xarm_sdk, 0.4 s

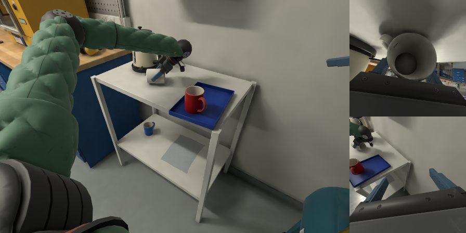R 796 -61 294, 62 64 -46, 78 -54 31, 110. L 766 651 43, -42 60 -68, -82 -58 0, 78. Camera 133 53 452, 63 46 -63, 59 -81 0
right.set_servo_cartesian([795.8, -61.4, 293.8, 145.7, -56.1, 85.2])
right.set_gripper_position(850)
left.set_servo_cartesian([766.1, 651.2, 42.6, -179.7, 47.4, -54.4])
left.set_gripper_position(600)

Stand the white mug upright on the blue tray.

right.set_servo_cartesian([795.2, -61.7, 294.3, 145.5, -56.1, 85.3])
left.set_servo_cartesian([769.2, 632.9, 87.8, -162.6, 44.5, -37.8])
left.set_gripper_position(522)
